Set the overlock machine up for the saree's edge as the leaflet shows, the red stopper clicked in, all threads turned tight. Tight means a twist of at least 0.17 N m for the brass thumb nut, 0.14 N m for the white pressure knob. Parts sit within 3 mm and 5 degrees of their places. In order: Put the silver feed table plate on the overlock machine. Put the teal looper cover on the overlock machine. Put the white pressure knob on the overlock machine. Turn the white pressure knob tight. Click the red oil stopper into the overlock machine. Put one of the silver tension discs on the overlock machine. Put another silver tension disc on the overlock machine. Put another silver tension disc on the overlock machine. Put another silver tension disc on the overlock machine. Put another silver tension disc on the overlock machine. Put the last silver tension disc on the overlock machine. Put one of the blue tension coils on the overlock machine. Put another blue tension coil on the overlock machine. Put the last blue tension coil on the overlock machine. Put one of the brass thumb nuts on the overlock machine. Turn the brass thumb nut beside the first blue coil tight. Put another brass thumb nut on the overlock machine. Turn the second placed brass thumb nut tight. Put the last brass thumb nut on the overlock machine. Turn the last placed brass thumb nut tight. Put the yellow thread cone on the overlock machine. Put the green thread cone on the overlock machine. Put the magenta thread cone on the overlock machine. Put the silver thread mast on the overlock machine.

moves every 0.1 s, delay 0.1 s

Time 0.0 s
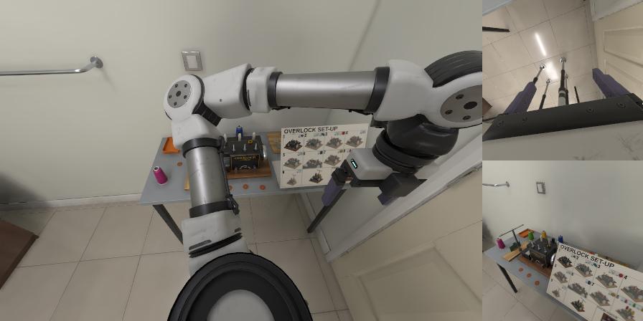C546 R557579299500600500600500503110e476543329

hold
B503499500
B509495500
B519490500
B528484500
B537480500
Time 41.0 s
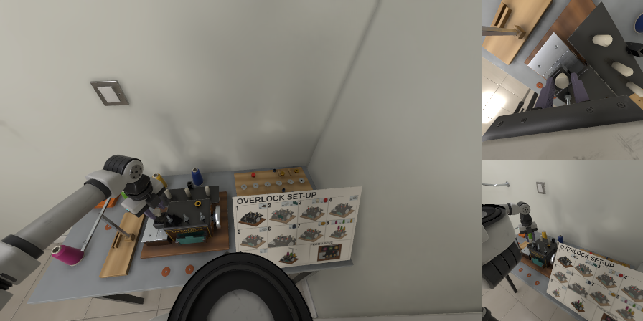C546 R425639320500600500523500597032e411566233

R500500500500440500500e500498499
R500500500500440500500
R500500500500439500500
R500500500500439500500
R500499500500439500500
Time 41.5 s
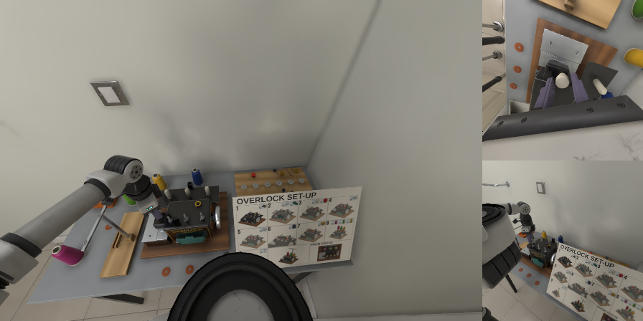C546 R425640320500600500422500563032e411564233

R500499500500439500500
R500500500500439500500
R500500500500440500500e501495501
R500500500500440500500
R500500500500439500500
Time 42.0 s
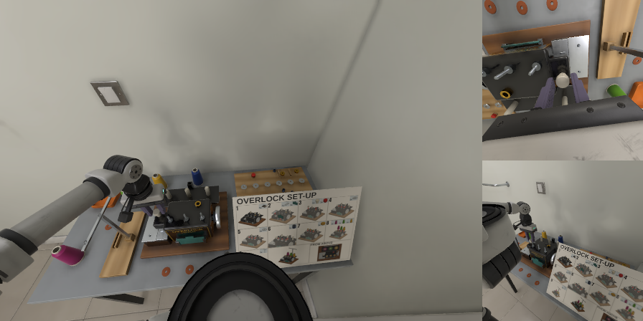C546 R425639320501600500415500448032e412561234

R500500500500439500500
R500500500500439501500e501494501
R500500499500439500500
R500500500500439500500
R499500500500440500500
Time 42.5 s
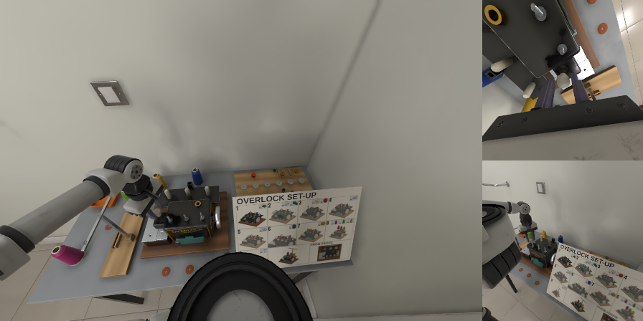C546 R425639320500600500499500400032e413557235

R500499500500444500468
R500500500500464500500
R500500500500486500500
hold
hold
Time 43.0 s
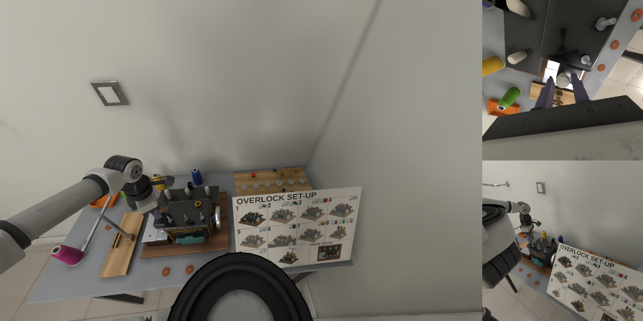C546 R425639320500600500561500421024e414554235

hold
hold
hold
R500500500500523500500
R500500500500546500500
R500500500500556500500
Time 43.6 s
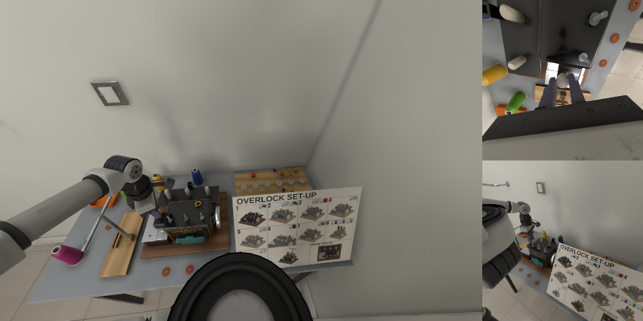C546 R425639320500600500532500405023e413555235

R500500500500556500500
R500500500500556500500e497512496
R500500500500556500500
R500500500500556500500
R500500500500556500500
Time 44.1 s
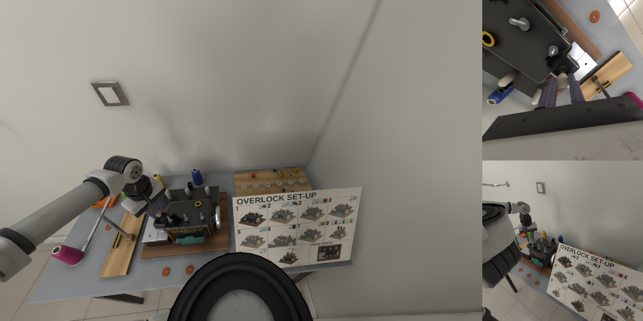C546 R425640320500600500427500431023e412560234

R500500500500556500500
R500500500500556500500
R500500500500557500500
R500500500500557500500
R500500500500556500500
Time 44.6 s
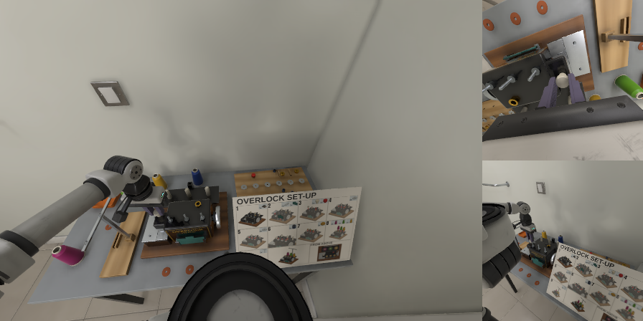C546 R425640320500600500402500518023e412563233

R500500500500556500500e499508499
R500500501500556500500
R500500501500556500500
R500501500501556500500
R500501500501556500500
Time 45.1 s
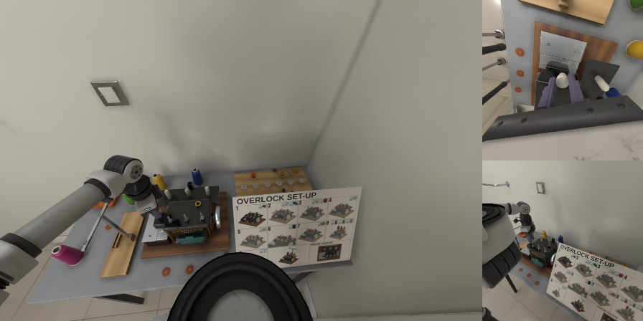C546 R425639320500600500465500594023e411566233

R500501500500556500500
R501501500500556500500
R501501500500556500500e499508498
R500501500500557500500
R500501500500557500500
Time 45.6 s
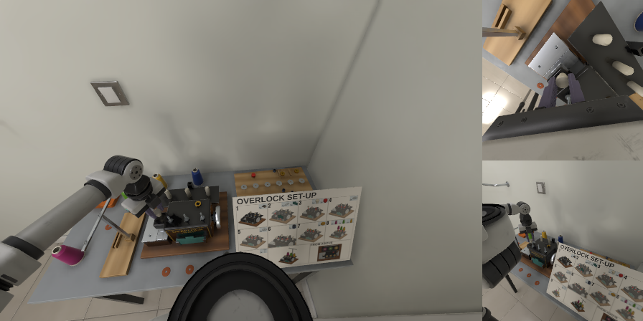C546 R425640320500600500571500571023e411569233

R500501500500556500500
R501501500500556500500
R501501500500552500510
R500501500500533500509
hold
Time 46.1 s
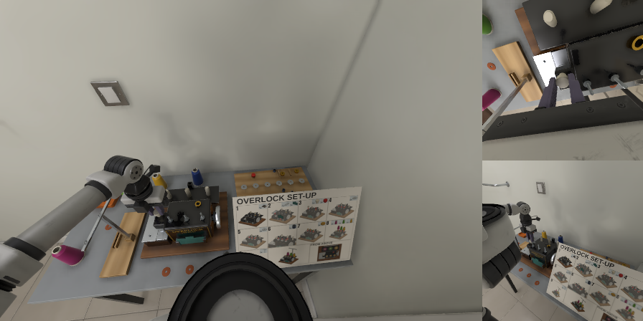C546 R425640320500600500600500498023e411570233

R500501500500502500500
hold
hold
R500499500500495500500
R500499500500475500500
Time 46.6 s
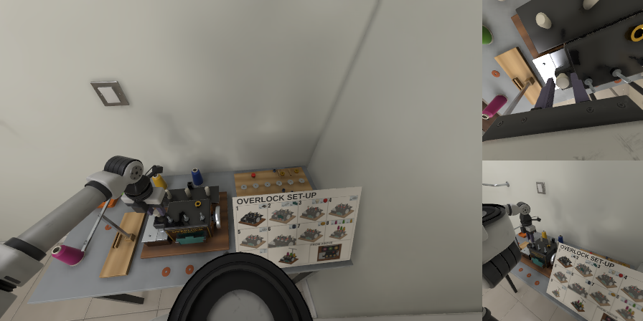C546 R425640320500600500600500504032e411570232

R500500500500453500500
R500500500500442500500e500500500
R500500500500439500500
R500500500500439500500
R500500500500439500500
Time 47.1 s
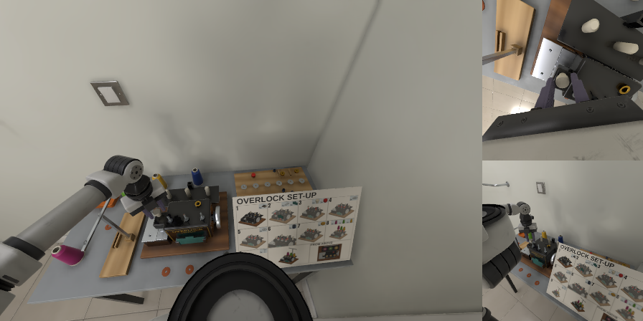C546 R425639320500600500544500590032e411568233

R500500500500439500500
R500500500500439500500
R500500500500440500500
R500500500501440500500
R500500500501439500500
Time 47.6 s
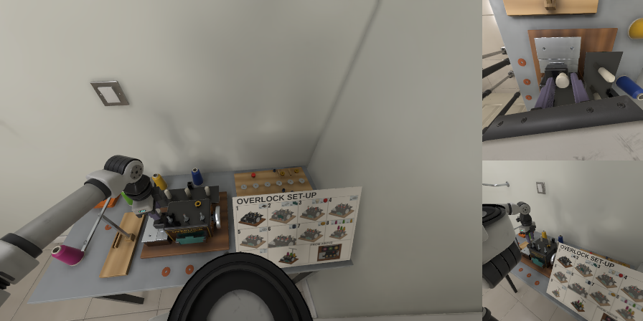C546 R425640320500600500448500585032e411565233

R500500500500439500500e500498500
R500500500500439500500
R500500500500439500500
R500500500500440500500
R500500500500440500500
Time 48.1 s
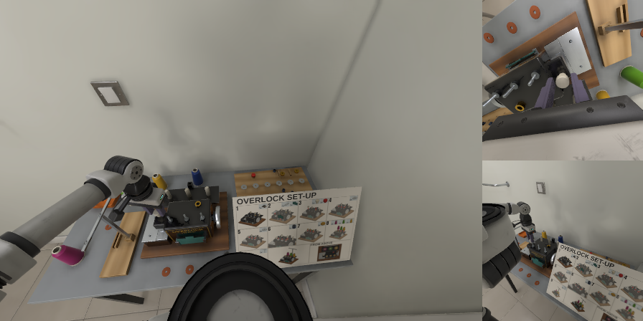C546 R425640320500600500402500479032e412563234

R500500500500439500500
R500500500500439500500
R500500500501439500500
R500500500500439500500
R500500500500439500500
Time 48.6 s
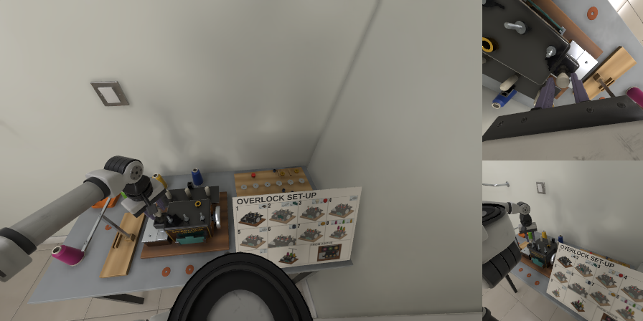C546 R425640320500600500477500403032e412559234

R500500500500440500500e501494501
R500500500500440500500
R499500500500443500468
R500500500500464500500
R500500500500487500500
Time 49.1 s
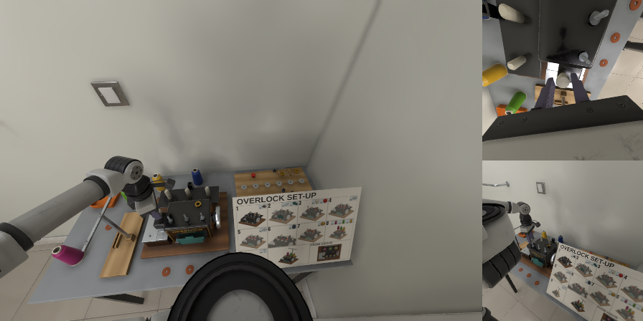C546 R425640320500600500559500420032e413555235

R500500500500498500500
hold
hold
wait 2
R500500500500525500500
R500500500500550500500
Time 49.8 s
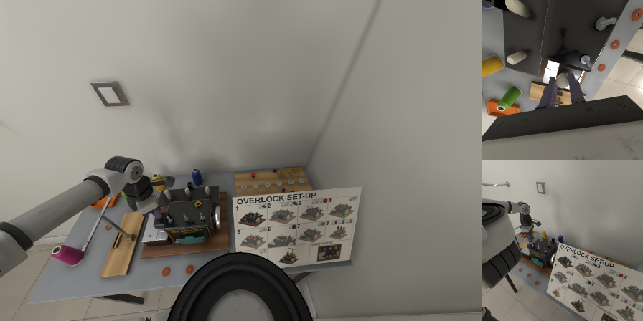C546 R425640320500600500557500418023e413556235

R500500500500560500500
R500500500500560500500e498511497
R500500500500561500500
R500500500500561500500
R500500500500561500500
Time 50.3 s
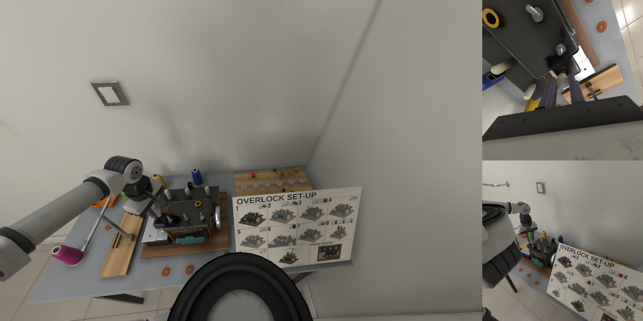C546 R425640320500600500443500418023e412560234

R500500500500561500500
R500500500500561500500
R500500500500560500500
R500500500500560500500e499508500
R500500500500561500500
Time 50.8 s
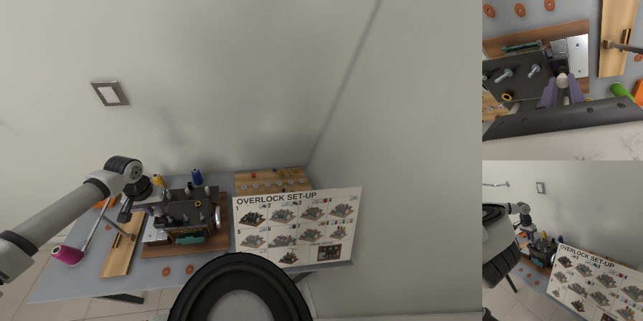C546 R425640320500600500401500515023e412563233

R500500500500561500500
R500500500500561500500
R500500500500561500500
R500500500500561500500
R500500500500561500500
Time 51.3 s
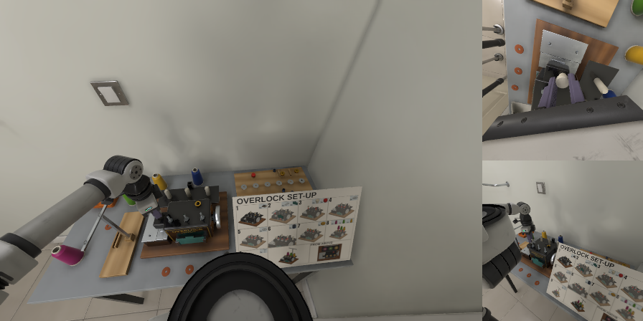C546 R425640320500600500471500596023e411566233

R500500500500561500500
R500500500500561500500e499508499
R501500500500560500500
R500500500500560500500
R500500500500561500500
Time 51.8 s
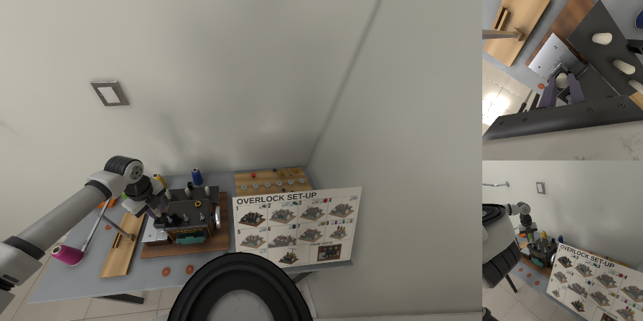C546 R425640320500600500565500576023e411569233

R500500500500561500500
R501500500500557500510
R501500500500536500500
hold
R500500500500502500500
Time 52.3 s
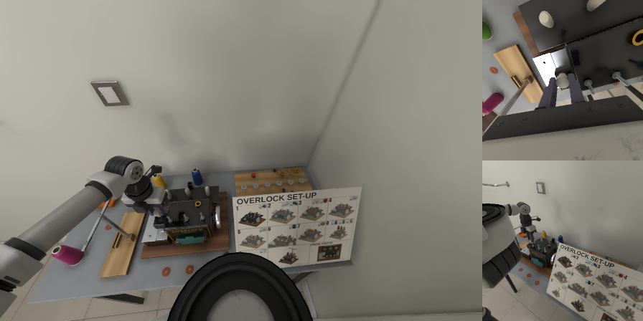C546 R425640320500600500600500498028e411570233

R500500500500496500500
R500500500500475500500
R500500500500453499500e500501500
R500500500500442499500
R500500500500439500500
